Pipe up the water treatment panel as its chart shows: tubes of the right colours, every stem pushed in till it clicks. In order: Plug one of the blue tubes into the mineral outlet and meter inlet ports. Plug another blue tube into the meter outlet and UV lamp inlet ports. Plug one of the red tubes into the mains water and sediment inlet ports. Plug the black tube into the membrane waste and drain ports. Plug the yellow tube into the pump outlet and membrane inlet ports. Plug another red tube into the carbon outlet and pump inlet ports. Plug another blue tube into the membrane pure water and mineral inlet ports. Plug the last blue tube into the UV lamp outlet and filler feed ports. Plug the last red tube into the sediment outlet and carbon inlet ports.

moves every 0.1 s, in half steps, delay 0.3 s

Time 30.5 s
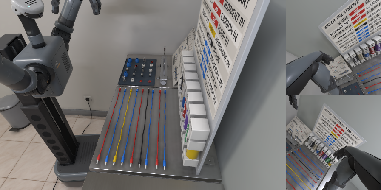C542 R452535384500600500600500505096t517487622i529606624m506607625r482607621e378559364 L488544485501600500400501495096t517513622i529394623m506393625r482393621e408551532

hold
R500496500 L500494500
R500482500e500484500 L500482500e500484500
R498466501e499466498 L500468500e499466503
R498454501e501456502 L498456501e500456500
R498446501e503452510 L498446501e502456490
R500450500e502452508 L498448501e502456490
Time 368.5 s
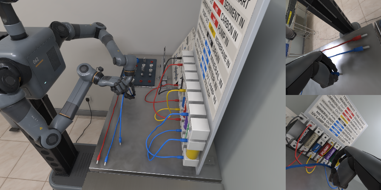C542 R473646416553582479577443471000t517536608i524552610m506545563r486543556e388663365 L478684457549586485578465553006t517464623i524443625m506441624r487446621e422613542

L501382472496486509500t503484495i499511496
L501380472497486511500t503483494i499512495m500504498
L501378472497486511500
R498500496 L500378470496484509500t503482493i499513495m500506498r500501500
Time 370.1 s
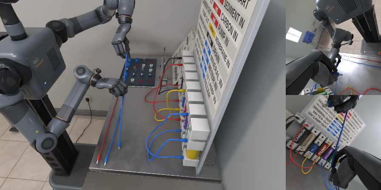C542 R472644410555581481576442471000t517537607i524553609m506545563r486543556e385663361 L477604441533594492562484576005t515463622i524443625m506440625r486442623e437586532

hold
Rt501509499i499491499m500499503r500500501
Rt499495511i501510513m500498520r501495511
Rt499472517i503536517m500518549r501501540
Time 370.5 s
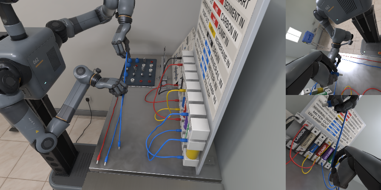C542 R472644410555581481576442471000t517537607i524553609m506545563r486543556e385663361 L477603441533594493563484576005t515463622i524443625m506440625r486442622e437585532

Rt499455513i504548511m500552555r498538562
Rt501460504i504537501m500562536r495568549
Rt501476497i502517496r495555521
Rt500489497i501506498m500518500
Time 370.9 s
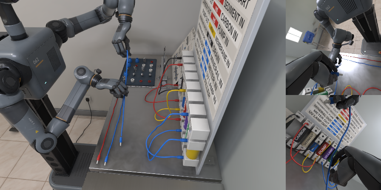C542 R472645410554582480577443471009t517529619i525567624m506543589r487536573e385663360 L477602441534594492562484577005t515463622i524443625m506440625r487449620e437585532

Rm500506499r499511498
Rr499508499
hold
hold
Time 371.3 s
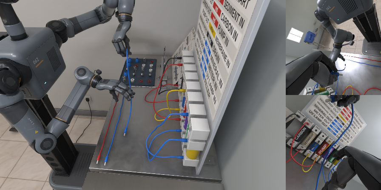C542 R472645410554582480577442472096t517489622i529602625m506604625r483599622e385663360 L477602441534593490562485577005t515463622i524443625m506440625r487450620e436585532

R501500497501500502500t500511502i500496501m500495500r500496500
R503502489501498506500t500516502i499491501m500490500r501490500
R508506467501492520500t500516501i499490500m500488500r501489500e495494482
R511508443501484533500t500511500i499494498m500488500r501489500e495492473
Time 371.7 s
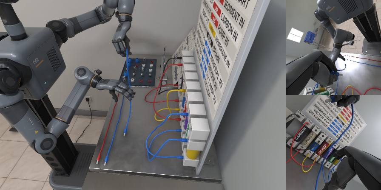C542 R472645410554582480577442472096t517487622i529604624m506607624r482607621e385663360 L477602441534593490562485577005t515463622i524443625m506440625r487450620e436585532

R516512422503478546500t500511500m500488500r501489500e500490470
R520516408505474554500t500513500i500495499m500488500r501489500e513488473
R518514409503470553500t500514500i499490500m500488500r501489500
R514516423499464546500t500511500i499487500m500488500r501489500 L501498502
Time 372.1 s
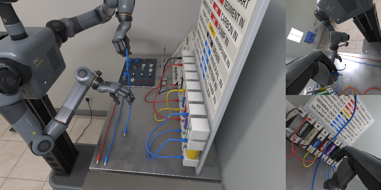C542 R474647403543589483586454476070t517505624i528591626m506593624r483594621e384662357 L477602442534593490562485577005t515463622i524443625m506440625r487450620e436585533

R508514446493456531500t500507500i499488500m500488500r501488500 L502498504
R501514468490446514500t500501500i499489500m500495500r501493500
R497516481487440505500t500502500i500495500m500496500r501494500 L498498501
R494518485487438500500t500499500i500499500m500499500 L498498501499498498500
